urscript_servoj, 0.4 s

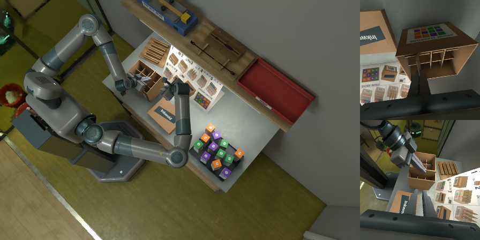R joints 90 67 -80 111 -61 75 -49, 524 -268 262, -2 57 -82, 100 4 0, 16. L joints 114 -9 -115 116 68 -78 133, 525 -120 185, 62 2 -79, -4 100 0, 2. Torso joints 754. Base. Camera 181 -809 1723, 17 22 -96, 67 -74 -5
servoj([1.5662, 1.1734, -1.4013, 1.9448, -1.0609, 1.3115, -0.8622]) # right
rq_move(223) # right
servoj([1.9963, -0.1621, -2.0029, 2.0269, 1.1878, -1.3567, 2.3155]) # left
rq_move(251) # left
set_torso([0.754])
set_base([0.000, 0.000, 0.0000])

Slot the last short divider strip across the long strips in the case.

servoj([1.5664, 1.1729, -1.4012, 1.9439, -1.0604, 1.3120, -0.8623]) # right
servoj([1.9309, -0.1813, -2.0510, 2.0181, 1.1217, -1.3545, 2.3547]) # left
rq_move(255) # left
set_base([0.000, 0.000, 0.0001])
